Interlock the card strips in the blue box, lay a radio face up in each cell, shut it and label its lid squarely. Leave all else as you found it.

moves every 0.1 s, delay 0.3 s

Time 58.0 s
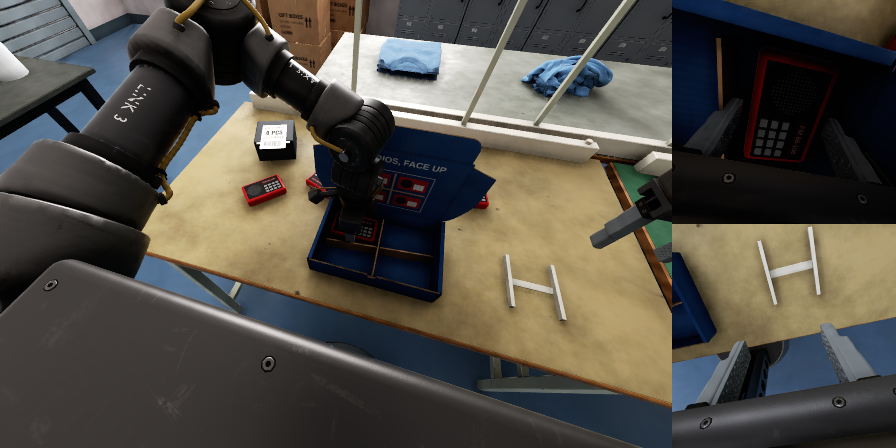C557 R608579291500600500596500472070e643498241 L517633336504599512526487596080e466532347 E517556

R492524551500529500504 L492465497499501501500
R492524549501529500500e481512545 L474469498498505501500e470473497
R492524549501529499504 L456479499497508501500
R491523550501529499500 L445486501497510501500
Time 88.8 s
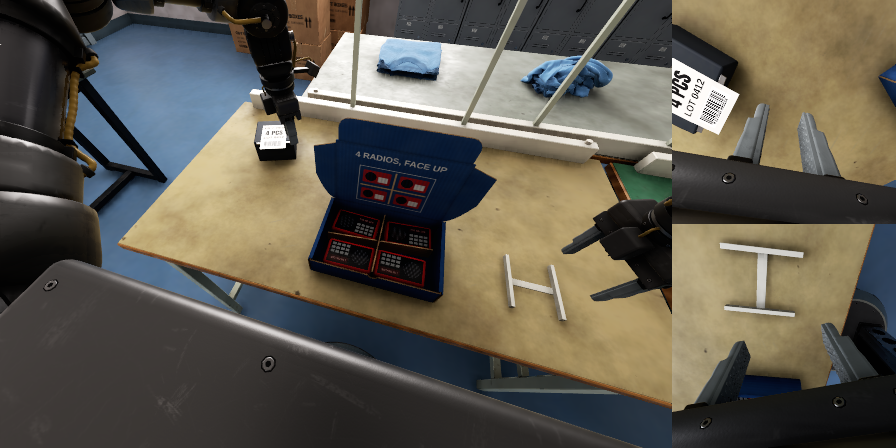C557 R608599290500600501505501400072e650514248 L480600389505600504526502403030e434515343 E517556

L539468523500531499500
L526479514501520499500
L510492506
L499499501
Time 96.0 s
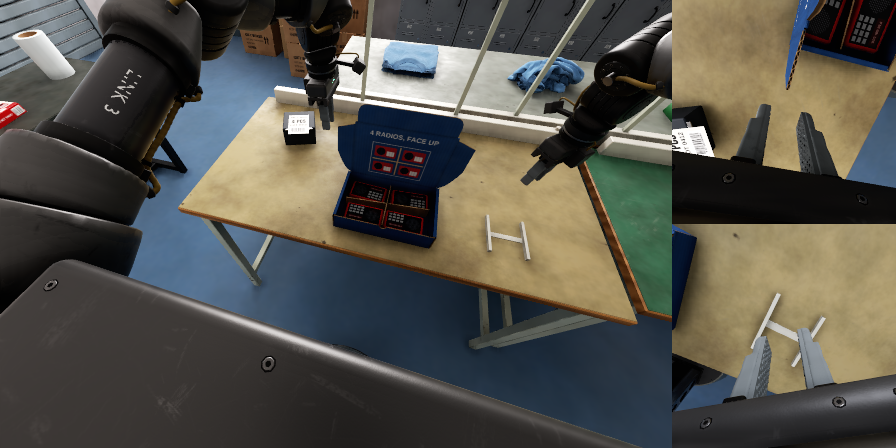C557 R624613362497600505586500551028e618530297 L500603401508600499473502404027e464523345 E517556

R460484514502467501500
R459484513501468501500
R463485512501470500500
R476490508501481500500
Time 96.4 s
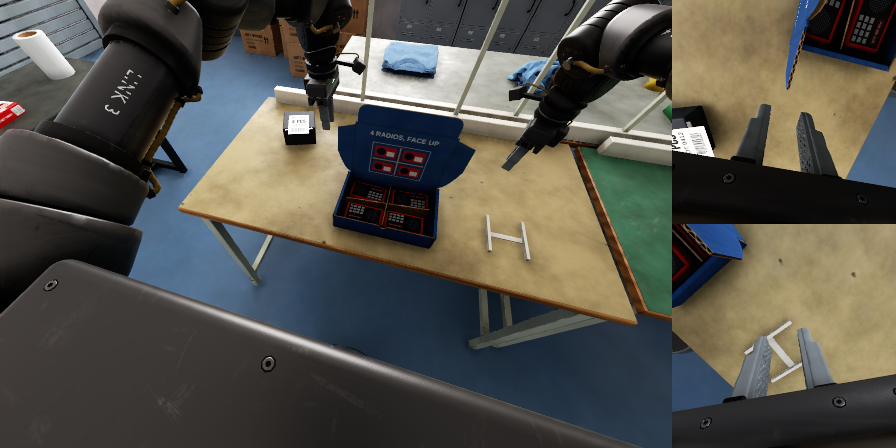C557 R612608369494600505558500581028e608529302 L500603401508600499473502404027e464524345 E517556

hold
hold
hold
hold
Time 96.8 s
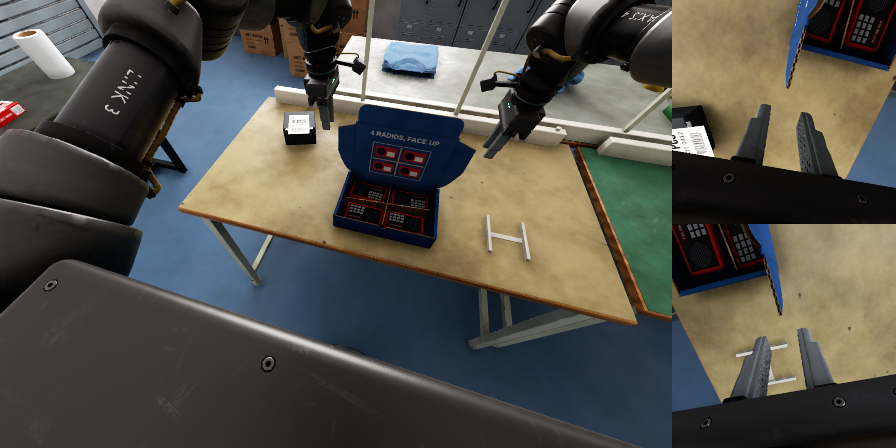C557 R600603373492600504527498596028e597526305 L500603401508600499473502404027e464524345 E517556

R499500500
R498499500
hold
hold
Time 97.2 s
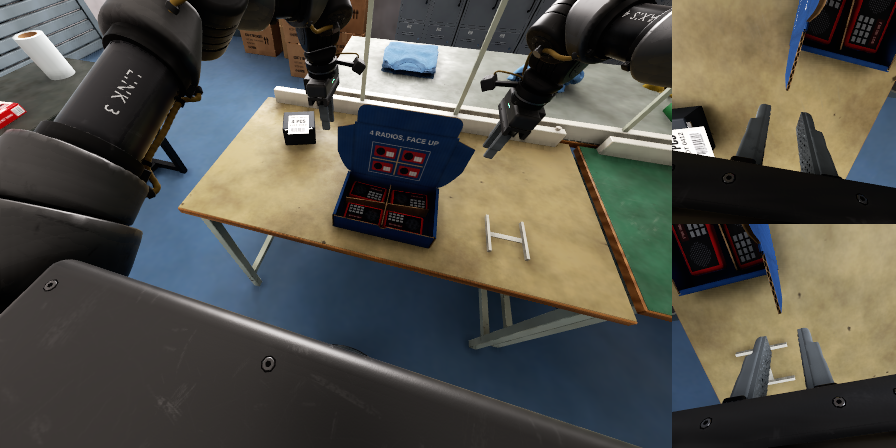C557 R599603373492600504527498596028e597526305 L500603401508600499473502404027e464524345 E517556

hold
hold
R489507503499499500500 L511506498499500500500e511510500
R479513507498499500500 L521512496e521518500
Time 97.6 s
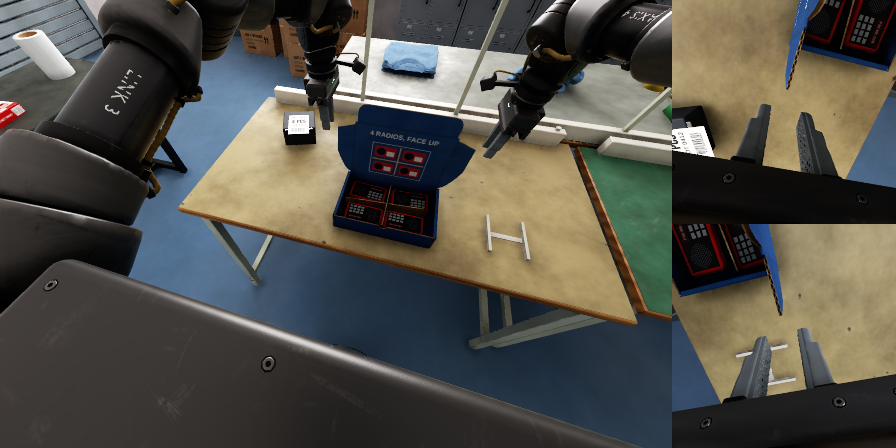C557 R599603373492600504528498596028e596526306 L500603401508600499473502404027e464524345 E517556

R477514508 L525515496499500500500e522518499
R482510507499500500472 L519511497499500500473
R489506503 L512506497
R496503500
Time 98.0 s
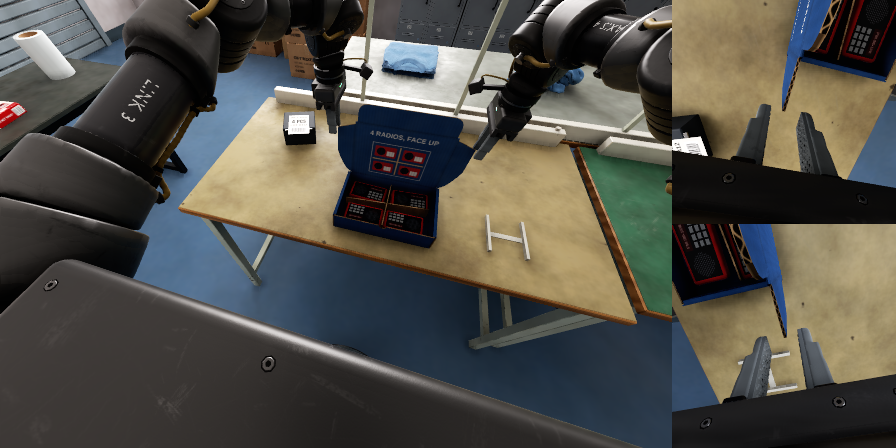C557 R594607375492600502527500596028e592528308 L506606400508600498473501404027e468527345 E517556

L500500499
R499500499500503501500 L500500499500498499500
R498500496500514500500 L499500496500486499500
R496500493500526500500 L499500492500473500500
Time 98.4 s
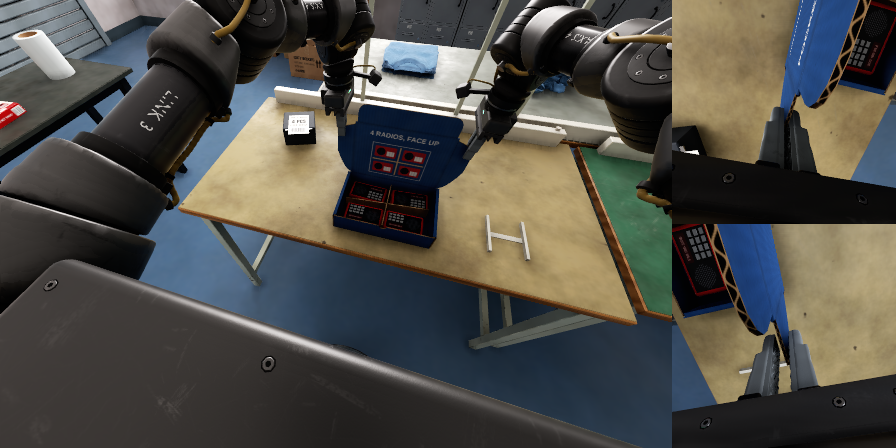C557 R590609376492600502527501596003e588532310 L510609399508600498473500404002e474531344 E517556

R494500491500535500500 L499500489500465500500
R492500490500539500500 L501500488500461499500
R490500491500540501500 L503500488499460499500e483497503
R489500492500541501500e516497494 L505500488499459499500e489494500
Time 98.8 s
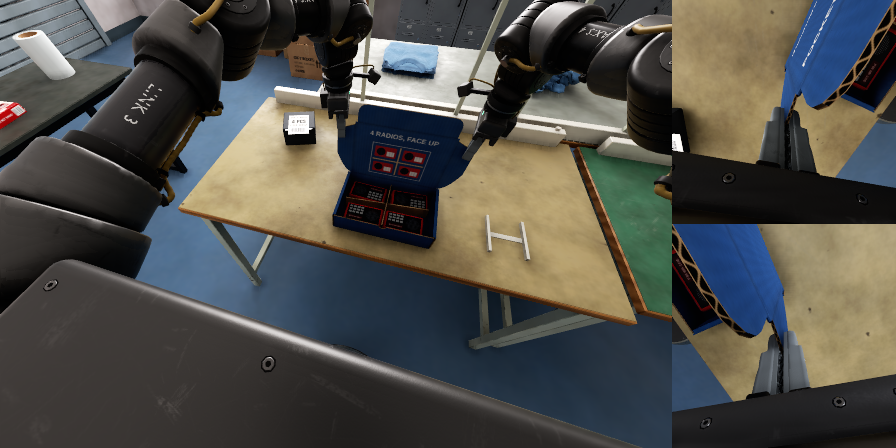C556 R589609374493600504550500586002e591531309 L509609397508600500498501400002e469530345 E517556

R487500492502541500500e513493494 L507501488501458499500e490496500
R486501492503541500500e512492493 L507501487502459498500e491497501
R485502491505540500500e511495494 L508502485504460497500e490497501
R484503491507539500500e512498495 L508503484506461496500e490498500
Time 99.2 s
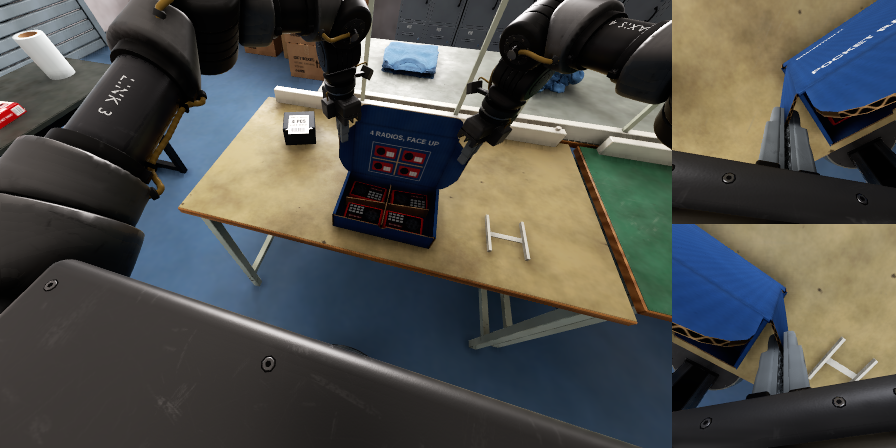C557 R585609370497600509593499537002e601529305 L511609391507600507560501420002e460528347 E517556

R485504489509535501500e511497494 L507504484507465494500e490497501
R486506488511530501500e511498494 L505506483509470493500e489498501
R489509485514518499500e516502493 L501509482512481493500
R492511482515507497500e518504492 L497511481514492494500
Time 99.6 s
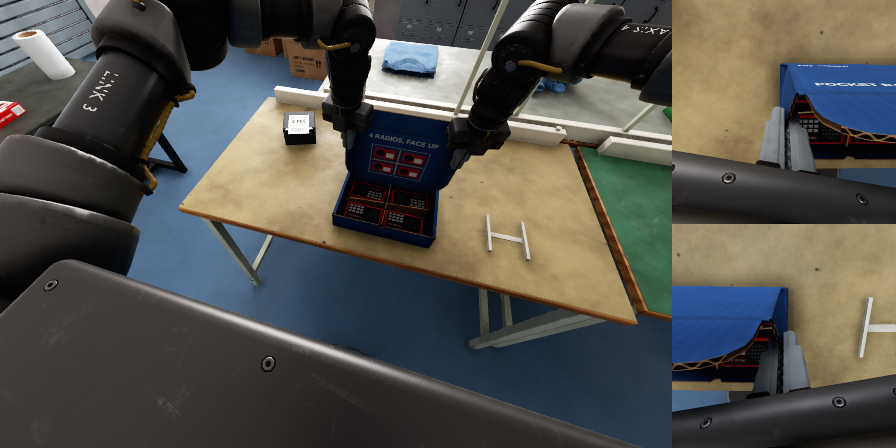C557 R579610366505598519598499482002e606527302 L514610385506598519593501463002e456527347 E517556

R494513481515501497500 L495513481515499495500
R494515481515500496500 L495515481515500496500
R495516482515499495500 L495517482515501496500
R496518483514498495500 L495518483515502497500
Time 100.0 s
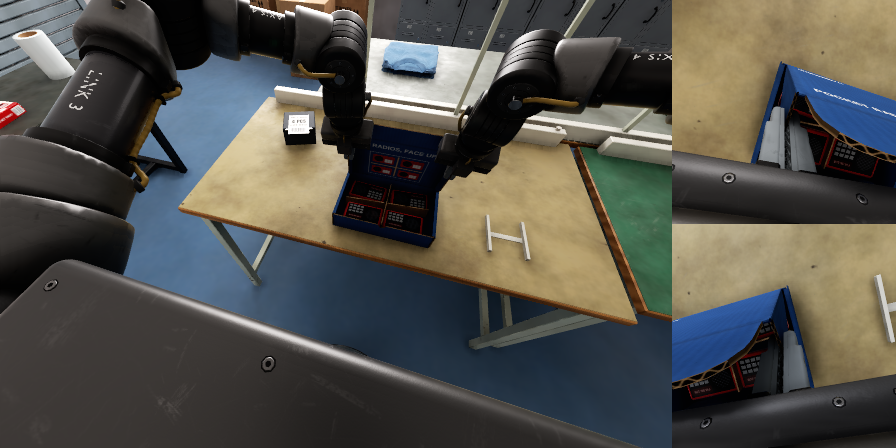C557 R576614360512591540594502467002e613528299 L513613378511591541598498479002e450528348 E517556

R497519484514498495500 L495519485515502498500
R497519486513498495522 L496519486514502498500
R498513491508498497500 L498513491508502499500
L500506497502501500500
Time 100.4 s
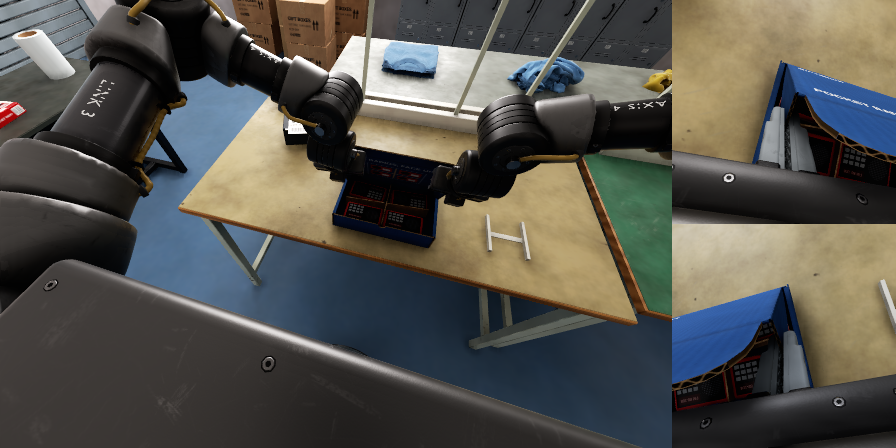C556 R574620353518577561595503469002e613534301 L511620371517577562597497477002e453533349 E517556

hold
R501499498
R501492492e492482500
R502484484e487469499
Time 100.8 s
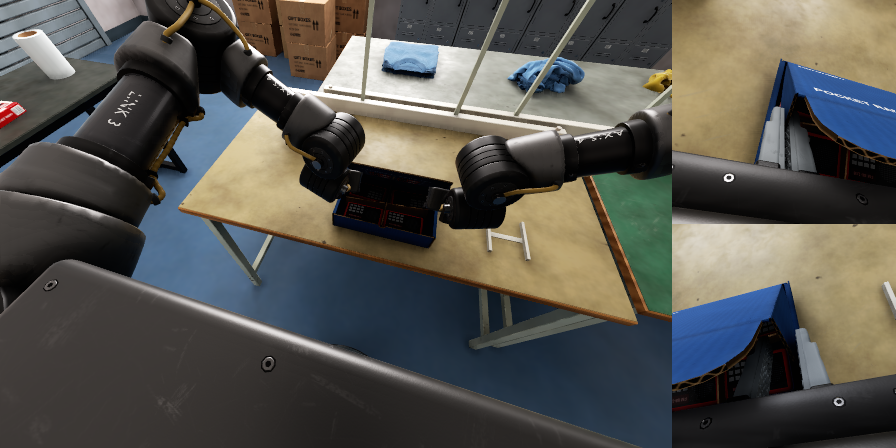C557 R573623350518572567596502471024e610537303 L511623369519571568597497475002e457536349 E517556

R509479478e497469493
R518480475499501501503
R524487482496501508500
R523493491494501516503
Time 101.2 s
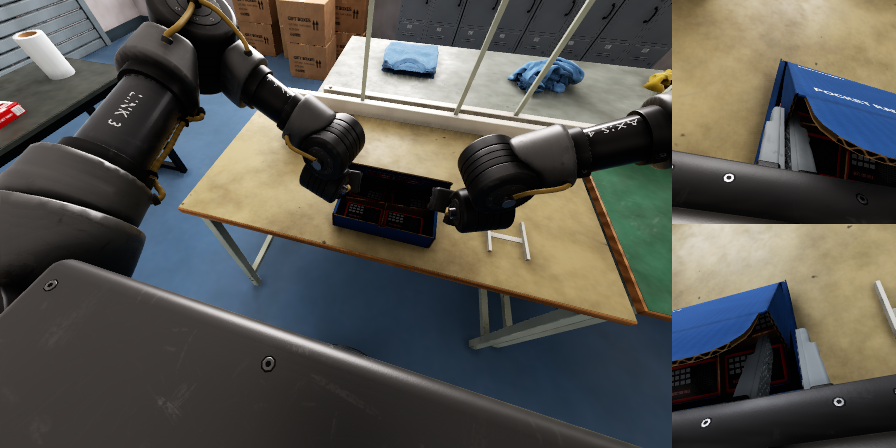C557 R574618344518572567596502471024e608527302 L511623369520571568597497475002e457536349 E517556

R514498497491500525500
R503498499488500533500
R497496500487500536500
R495494501487500537504e538526455
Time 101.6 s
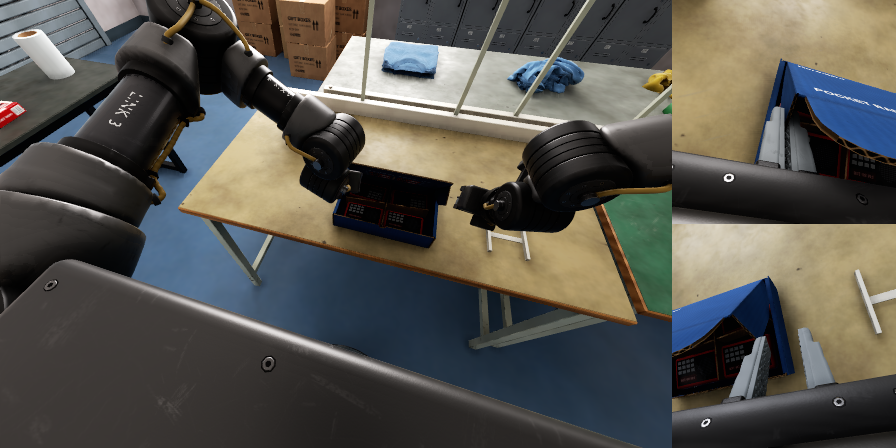C557 R582614339504580560593519468029e632528285 L510623369519571568597497475002e457536349 E517556

R494494502488500537500e527524464
R495493502488500537500e521527471
R496492502487500536500
R496491503487500536505
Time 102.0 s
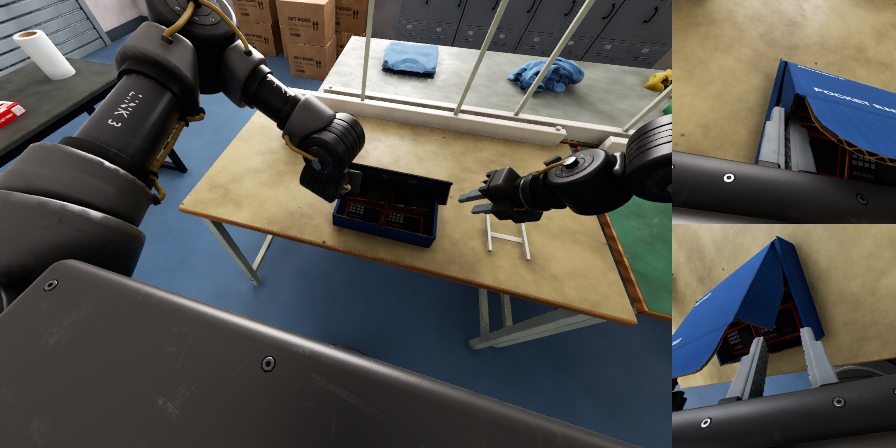C556 R581612339466582546576553462033e647537269 L511623369519571568597497475002e457536349 E517556

R496490503487500537500
R498489503487500537500
R498489503487500537500
R498489504487501536504
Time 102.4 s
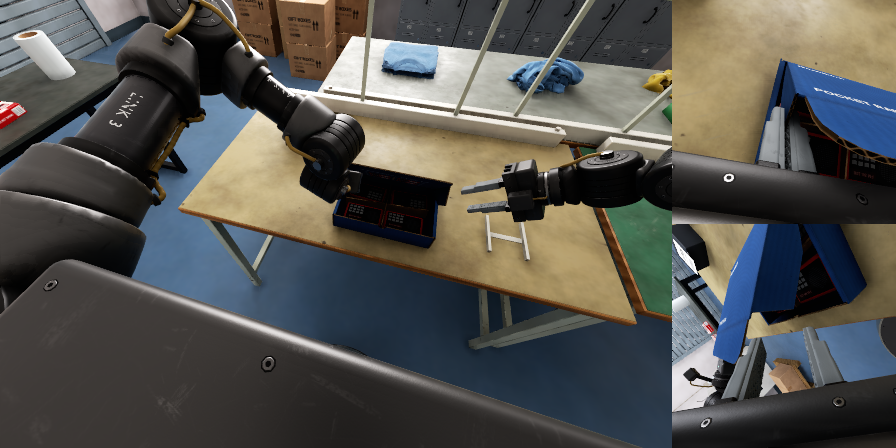C557 R579609340428562533542575449038e654548260 L511623369519571568597497475002e457537349 E517556

R498489504487501536500
R497489504488501534500
R489492505492500523500
R479495507496500511500
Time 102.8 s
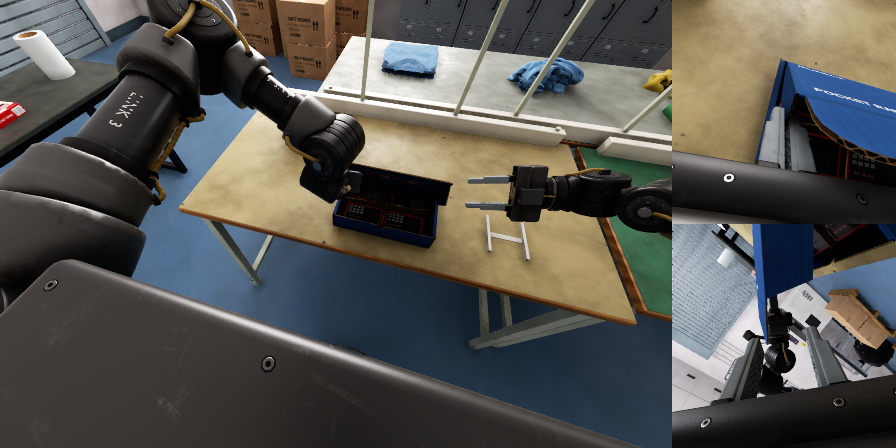C557 R578604341405517525495574433042e653570258 L511623369519571568597497475002e457537349 E517556

R472497509499500504500
R472500508500501501460
R482500505500501500460
R492500502500500500460
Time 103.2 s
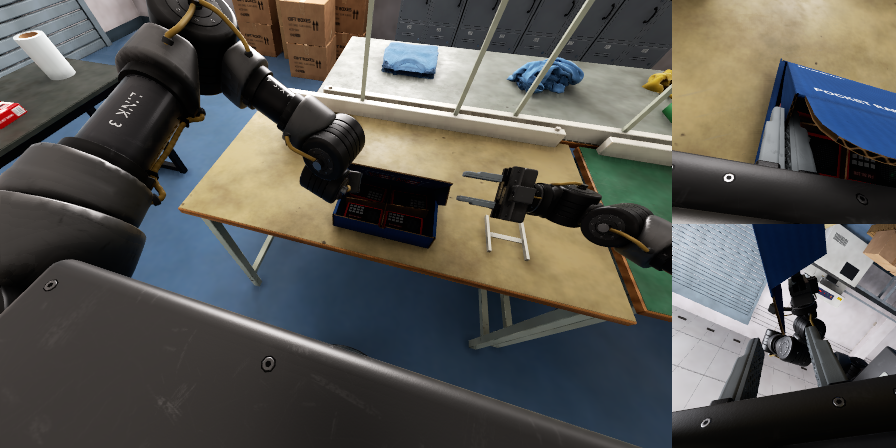C556 R571601344403498524480566427042e649581260 L511623369519571568597497475002e457537349 E517556

R498500501500500500464
hold
hold
hold
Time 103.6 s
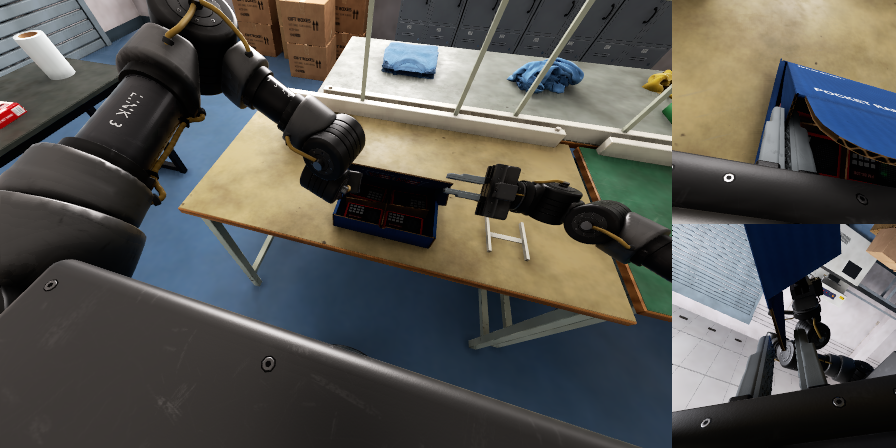C556 R566601345403498525480566427007e647582262 L511623369519571568597497475002e457537349 E517556

hold
L500502500499500501522
hold
hold
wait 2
